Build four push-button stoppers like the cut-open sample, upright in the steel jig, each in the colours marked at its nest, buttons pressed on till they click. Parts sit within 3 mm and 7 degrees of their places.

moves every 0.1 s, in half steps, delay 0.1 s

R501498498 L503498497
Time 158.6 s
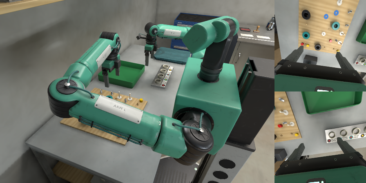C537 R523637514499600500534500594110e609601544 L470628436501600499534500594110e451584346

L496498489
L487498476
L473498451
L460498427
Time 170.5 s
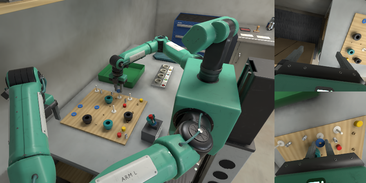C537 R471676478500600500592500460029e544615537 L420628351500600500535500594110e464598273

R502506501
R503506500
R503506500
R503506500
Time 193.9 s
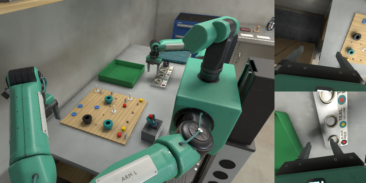C537 R529673534500600500592500460062e622614541 L420628351500600500535500594110e463599273

R438498406
R438500406
R439500407
R439500407e395490516 Le499502502
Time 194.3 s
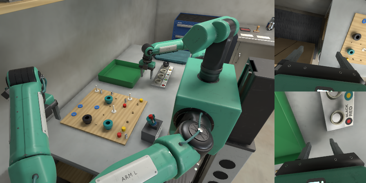C537 R516673515500600500592500460062e604614546 L420628351500600500535500594110e463599273

R438498406e387488510
R437496408e382492503
R438500406e379494495
R439500407
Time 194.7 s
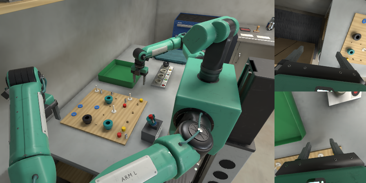C537 R502673495500600500592499460062e580611546 L420628351500600500535500594110e463599273

R439498407502500501500
R439498407
R441500409e384498467
R446498418e399494462
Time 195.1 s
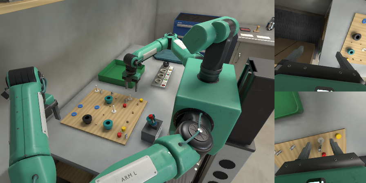C537 R489673475501600500592500460062e555611541 L420628351500600500535500594110e464598273

R461498438 Le499498504
R475500461
R489496483
hold
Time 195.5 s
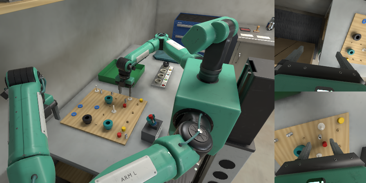C537 R483673466500600500592500460062e543610536 L420628351500600500535500594110e464598273

hold
hold
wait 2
R503498503
hold
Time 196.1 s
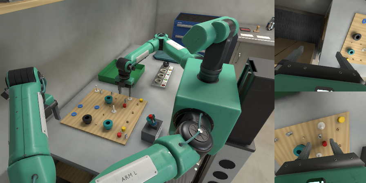C537 R483674466500600500592500460062e544610536 L420628351500600500535500594110e464598273

hold
hold
R503518503500500500462
R503538505
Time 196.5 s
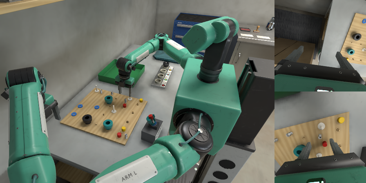C537 R483674466500600500592500460062e544611537 L420628351500600500535500594110e464598273

R502546504
R502544501
R503532500
R503520500
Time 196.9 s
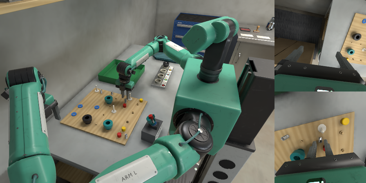C537 R483683467500600500592500460024e544615537 L420628351500600500535500594110e464598273

hold
hold
R503500500
hold
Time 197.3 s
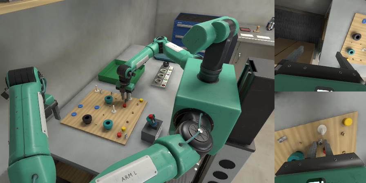C537 R483685467500600500592500460024e544616537 L420628351500600500535500594110e464598273

hold
hold
R502498501500500500483
hold
hold
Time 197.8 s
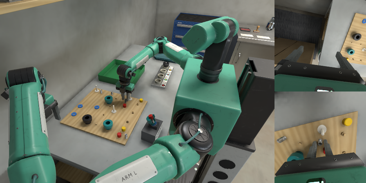C537 R483685467500600500592500460013e544616537 L420628351500600500535500594110e464598273

R501498498
R501488498
R501470498
R505444504
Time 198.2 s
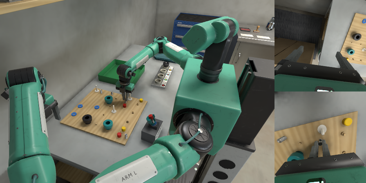C537 R483684467500600500592500460013e544615537 L420628351500600500535500594110e464598273

R508420512
R522420529e537460515
R540442555
R553468576
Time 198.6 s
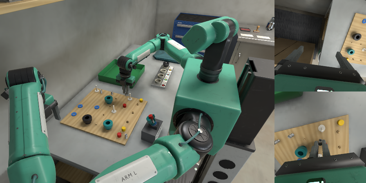C537 R486669471500600500592500460013e552608540 L420628351500600500535500594110e464598273

R562488588
R565496591
R565500591
R564500588
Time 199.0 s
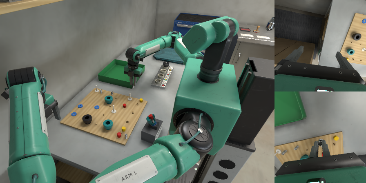C537 R498666490500600500592500460013e576610546 L420628351500600500535500594110e464598273

R565498591
R565498591
R565498591
R565498591500500500500
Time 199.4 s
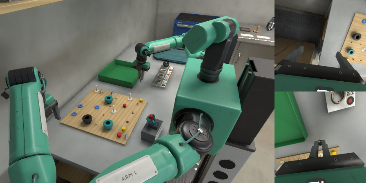C537 R512667509500600500592500461013e600612546 L420628351500600500535500594110e464598273

R563498590
R563498590
R565500591
R565500591
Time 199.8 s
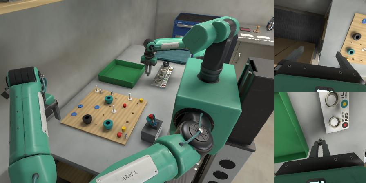C537 R525667529500600500592500461013e620614542 L420628351500600500535500594110e464598273

R563498590e561508478
R565496591e553512477 Le497502503
R565498591e548512477
R563498590e537506481
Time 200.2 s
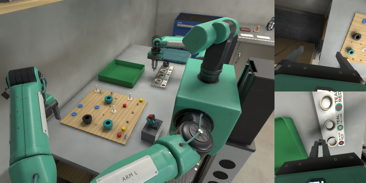C537 R538666548500600500592500461013e633616536 L420628351500600500535500594110e464598273

R564500588e530506483
R563498590
R563498590
R563498590
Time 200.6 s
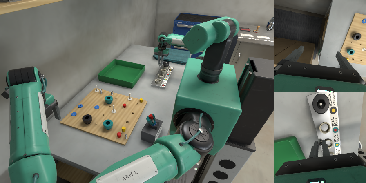C537 R553667570500600500592500461013e639616533 L420628351500600500535500594110e464598273

R561498586
R552496572e501502498
R536496551e495504503
R521496528e495504503
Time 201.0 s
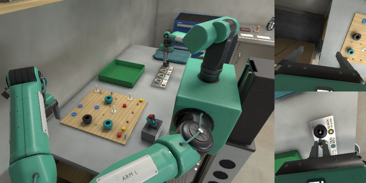C537 R563667585500600500592500460013e640617532 L420628351500600500535500594110e464598273

hold
hold
R500498497500500500500
hold
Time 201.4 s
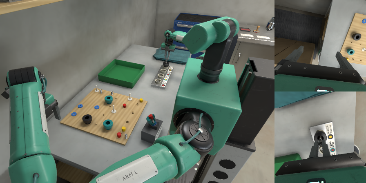C537 R565667587500600500592500460013e640617532 L420628351500600500535500594110e464598273

R500502497
R500510497
R501516496
R503516497
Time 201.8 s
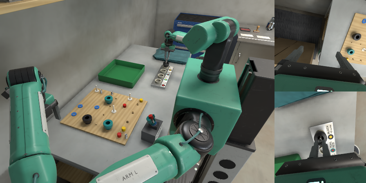C537 R565669587500600500592500461013e640617532 L420628351500600500535500594110e464598273

R501516498
R501522498
R500522497
R501518498
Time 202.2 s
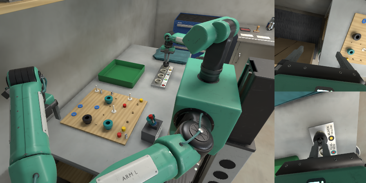C537 R565673587500600500592500460013e640616532 L420628351500600500535500594110e464598273

R501510498
hold
hold
hold
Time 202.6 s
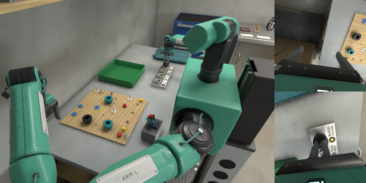C537 R565675587500600500592500461013e640616532 L420628351500600500535500594110e464598273

hold
hold
R501496496
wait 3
R500498497500500500521
hold
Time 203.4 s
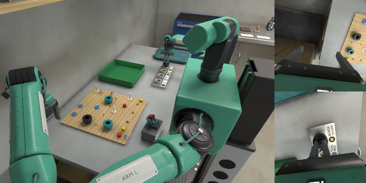C537 R565675587500600500592500460021e640616532 L420628351500600500535500594110e464598273

hold
hold
R501492498
R501482498
R498480490
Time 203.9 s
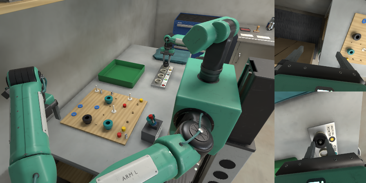C537 R565675587500600500592500461034e640616532 L420628351500600500535500594110e464598273

R491488474
R478496448
R466498422e507504495
R456496403e501508498
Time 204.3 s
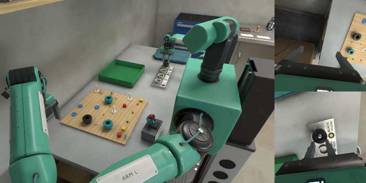C537 R560673577500600500592500461034e642616531 L420628351500600500535500594110e464598273

R453496395e495502503
R451498394e489498507
R452500392e484498510
R451498394e477498515
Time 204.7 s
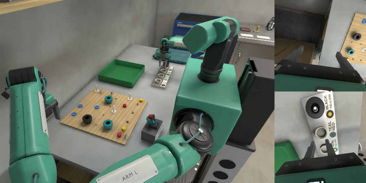C537 R551673558500600501592500460034e641617532 L420628351500600500535500594110e464598273

R451498394e469498518
R450498392
R451498394
R454500393
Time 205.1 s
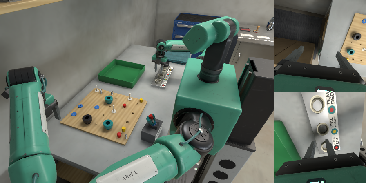C537 R541673536500600500592500460034e633616536 L420628351500600500535500594110e464598273

R451500394
R451500394
R453498395
R453498395
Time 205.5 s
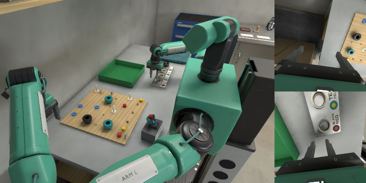C537 R530673513500600500592500460034e617614543 L420628351500600500535500594110e464598273

R451500394
R451500394e371486520 Le499502502
R451498394500500500500
R451496396
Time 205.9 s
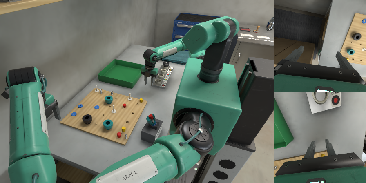C537 R520674491500600500592500460034e591611547 L420628351500600500535500594110e464598273

R454500396
R463500414
R473498438e413492482
R486498464
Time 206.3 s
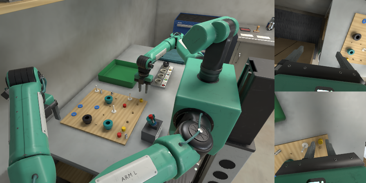C537 R511674471501600500592499460034e566610544 L420628351500600500535500594110e464599273

R494498485
hold
hold
hold
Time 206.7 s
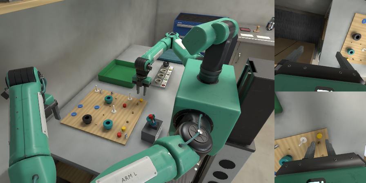C537 R509673468500600500592500460034e563610544 L420628351500600500535500594110e464599273

hold
hold
R502500501
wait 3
R502522504
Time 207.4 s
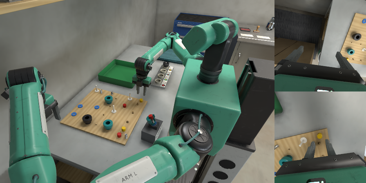C537 R509674468500600500592500460034e563610544 L420628351500600500535500594110e464599273

R502546507
R503556505
R503552503
R503540500
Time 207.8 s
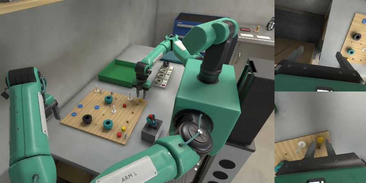C537 R509684470501600500592499460034e564615544 L420628351500600500535500594110e464599273

R501524498
R501510498
hold
hold
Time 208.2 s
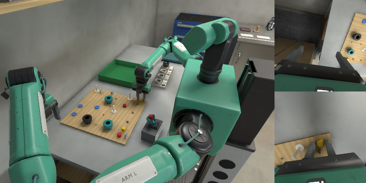C537 R509688469500600500592500460034e563617544 L420628351500600500535500594110e464599273

R503498500500500500476
hold
hold
hold
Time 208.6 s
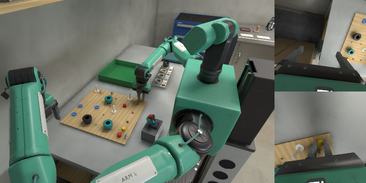C537 R509688469500600500592499460021e563617544 L420628351500600500535500594110e464599273

R500496500
R500478500
R503456503
R511428517e530464507 Le497498503
R520414538e556460511
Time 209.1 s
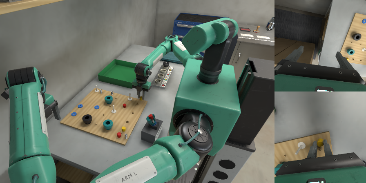C537 R510677472500600500592500460021e566613544 L420628351500600500535500594110e464599273

R532430564e591474513
R544458587500500500500
R550482599
R550494602
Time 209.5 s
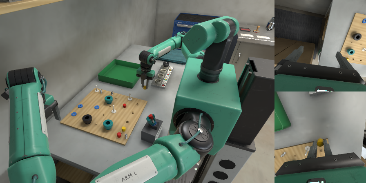C537 R518669488500600499592500460021e591611547 L420628351500600500535500594110e464598273

R552500603
R551500603
R550498602
R551500603
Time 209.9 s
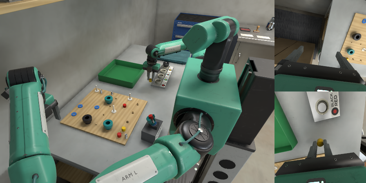C537 R528669510500600499592500460021e616613543 L420628351500600500535500594110e464598273

R551500603
R550498602e573512470
R550498602e559516471
R551498601e550516474
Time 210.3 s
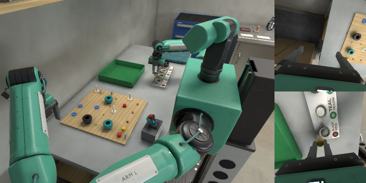C537 R539669532500600500592500460021e632616536 L420628351500600500535500594110e464599273

R551498601
R552500603
R550498602
R550498602
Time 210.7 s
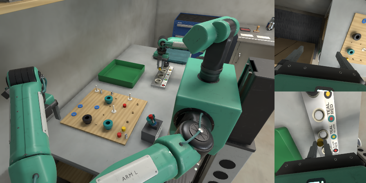C537 R549669554500600499592500460021e640617532 L420628351500600500535500594110e464598273

R550498602e512508492
R550498602
R548498601
R545498593
